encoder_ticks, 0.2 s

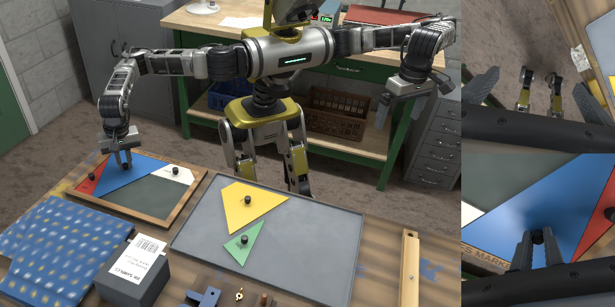R joints 101 134 -98 113 -97 92 -20, 122 -568 890, 0 0 -100, -1 -100 0, 17. L joints 113 29 -90 88 -70 102 -119, 452 113 1091, 0 0 -100, 0 -100 0, 110. Torso joints 375. Base. Camera 1020 -606 1627, -71 31 -63, 39 92 1
3194,3577,928,3338,944,3099,1818,17,3335,2377,1022,3045,1252,3204,692,110,375,0,0,2048

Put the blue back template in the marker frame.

3194,3577,928,3338,944,3099,1818,28,3335,2377,1022,3045,1252,3204,692,110,375,0,0,2048
